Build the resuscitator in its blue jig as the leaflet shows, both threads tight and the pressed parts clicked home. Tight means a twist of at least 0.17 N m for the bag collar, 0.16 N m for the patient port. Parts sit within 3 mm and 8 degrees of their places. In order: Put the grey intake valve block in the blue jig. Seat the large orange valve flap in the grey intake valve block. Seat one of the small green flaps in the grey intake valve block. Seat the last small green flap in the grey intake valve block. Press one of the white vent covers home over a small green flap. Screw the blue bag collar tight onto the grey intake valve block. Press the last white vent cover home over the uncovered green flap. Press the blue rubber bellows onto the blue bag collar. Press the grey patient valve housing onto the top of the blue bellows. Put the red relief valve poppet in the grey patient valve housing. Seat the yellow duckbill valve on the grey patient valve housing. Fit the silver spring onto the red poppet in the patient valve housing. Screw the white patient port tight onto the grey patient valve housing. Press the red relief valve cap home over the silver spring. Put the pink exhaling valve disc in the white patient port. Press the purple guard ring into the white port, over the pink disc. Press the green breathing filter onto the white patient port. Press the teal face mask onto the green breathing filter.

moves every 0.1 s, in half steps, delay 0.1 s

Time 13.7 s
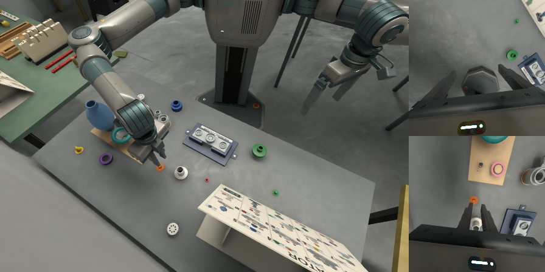C558 R453665324500600501552499585024e405594394 L591627356500600500410500456128e670578380

hold
hold
hold
R500500500
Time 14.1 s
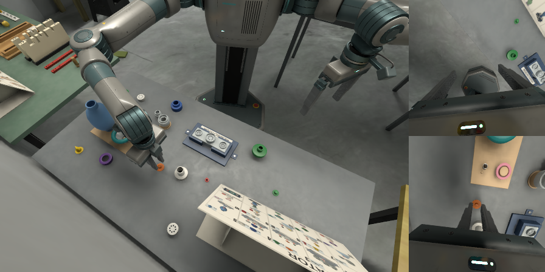C558 R451669323500600500552500585024e405596394 L591627356500600500410500456128e670578380

R500510500
R500520500
R500526502
R500522500
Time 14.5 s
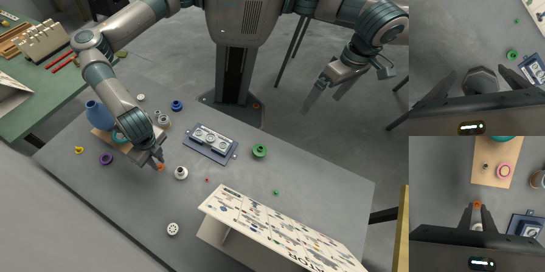C558 R451671323500600500552500585024e405597394 L591627356500600500410500456128e670578380

R502514500
R502508502
R502504502
hold
